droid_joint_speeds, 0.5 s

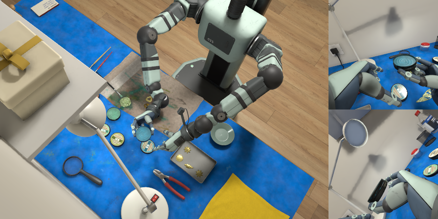R joints 98 9 48 75 -32 63 23, 706 22 136, 68 69 26, 71 -70 0, 38, tips 12 5 104, 12 72 105, 6 38 52, -8 36 47. L joints 131 17 26 78 0 -12 14, 681 91 118, 11 -63 -77, -99 -15 -3, 53, tips 13 5 105, 13 -84 105, 5 -37 62, -8 -34 55. Torso joints 516. Camera 1026 291 1291, -36 -21 -91, -62 78 6

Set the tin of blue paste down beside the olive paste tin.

[0.00, 0.00, 0.00, 0.00, 0.00, 0.00, 0.00, 0.72, 0.000, 0.000, 0.000, 0.000, 0.000, 0.000, 0.000, 0.000, 0.000, 0.000, 0.000, 0.000, 0.17, -0.31, 0.13, -0.23, 0.58, -0.24, 0.63, 0.34, 0.000, 0.000, 0.000, 0.000, 0.000, 0.000, 0.000, 0.000, 0.000, 0.000, 0.000, 0.000, 0.000]
